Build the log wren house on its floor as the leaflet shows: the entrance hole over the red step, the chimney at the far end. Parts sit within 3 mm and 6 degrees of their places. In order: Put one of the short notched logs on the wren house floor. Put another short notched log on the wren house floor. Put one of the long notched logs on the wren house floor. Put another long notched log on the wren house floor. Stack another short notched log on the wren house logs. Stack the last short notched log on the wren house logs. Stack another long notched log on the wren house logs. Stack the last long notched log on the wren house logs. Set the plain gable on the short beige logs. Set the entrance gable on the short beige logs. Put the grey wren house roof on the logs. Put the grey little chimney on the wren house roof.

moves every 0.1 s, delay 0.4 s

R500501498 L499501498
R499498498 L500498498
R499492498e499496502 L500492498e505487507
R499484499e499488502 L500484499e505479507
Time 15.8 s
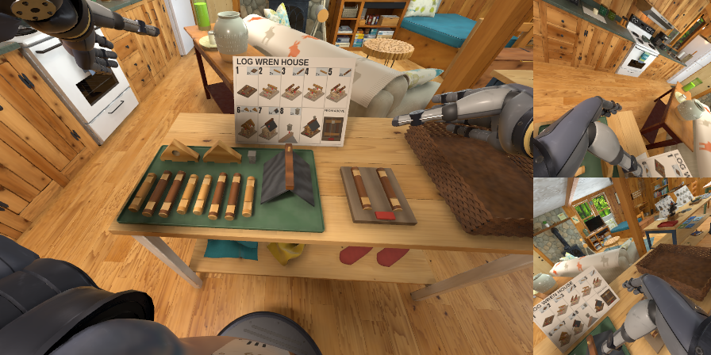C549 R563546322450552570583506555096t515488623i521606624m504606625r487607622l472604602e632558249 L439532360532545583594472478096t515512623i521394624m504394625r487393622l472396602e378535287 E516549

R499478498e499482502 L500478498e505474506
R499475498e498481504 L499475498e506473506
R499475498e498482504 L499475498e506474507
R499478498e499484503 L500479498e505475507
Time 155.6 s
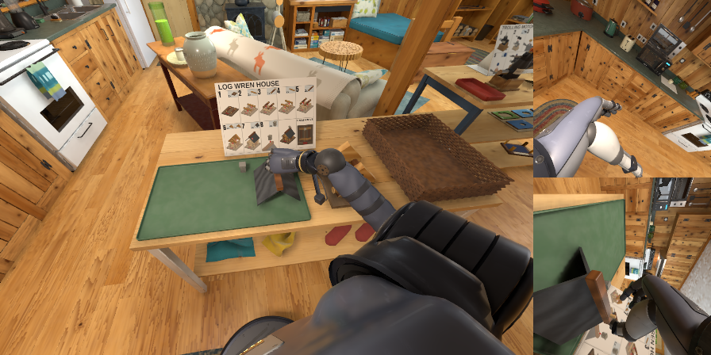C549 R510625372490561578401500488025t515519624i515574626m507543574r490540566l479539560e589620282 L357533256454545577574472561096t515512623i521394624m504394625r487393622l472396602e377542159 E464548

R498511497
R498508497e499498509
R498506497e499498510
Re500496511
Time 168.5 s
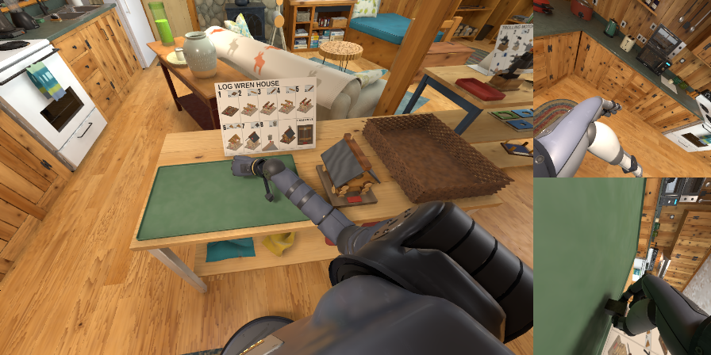C549 R476651393490558581401500488010t515529625i516563626m506543574r490540566l479539560e557629297 L357533256454545577574472561096t515512623i521394624m504394625r487393622l472396602e377542159 E464548

Rm500500497r500500497l500500497
R502495496m500500497r500500497e502494511
R508487496m500500497r500500497l500500498
R517478496m500500497r500500497l500501498
R530473496
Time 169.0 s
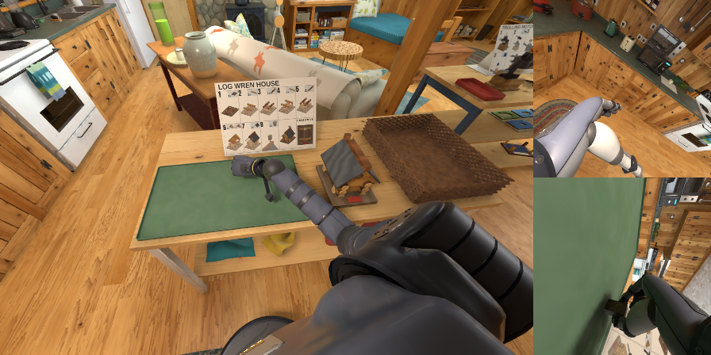C549 R476651393490558581401500487008t515529624i516561625m506544571r490540563l479539557e557629297 L357533256454545577574472561096t515512623i521394624m504394625r487393622l472396602e377542159 E464548

R539471495m500500497r500501498l500501498
R543471496
R544472496m500500497l500501498e539478507
R545472496t502515496m500501498r499501499e537477504
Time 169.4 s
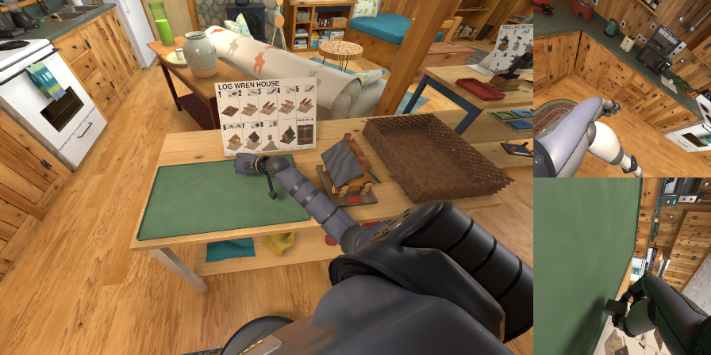C549 R481645393490558581401500488008t515529624i516561625m506544568r490540559l479540554e560628297 L357533256454545577574472561096t515512623i521394624m504394625r487393622l472396602e377542159 E464548

R545473496
R546474496
R547475496r500502499
R548475496e525479495
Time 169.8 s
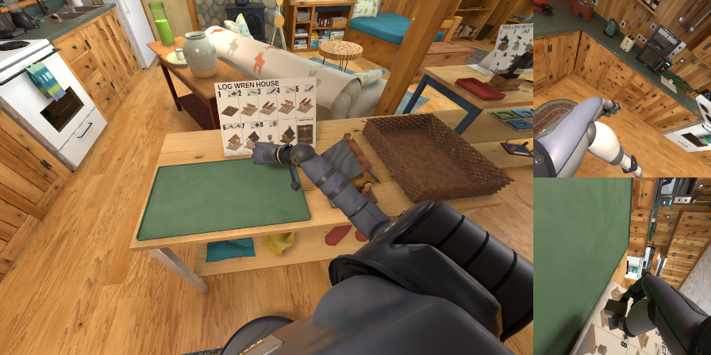C549 R499633392489558581401500487008t515529624i516561625m506544564r491541557l478541552e577621296 L357532256454545577575472561096t515512623i521394624m504394625r487393622l472396602e377542159 E464548

R548476496500501500500
R548477496
R549477497
R549478497
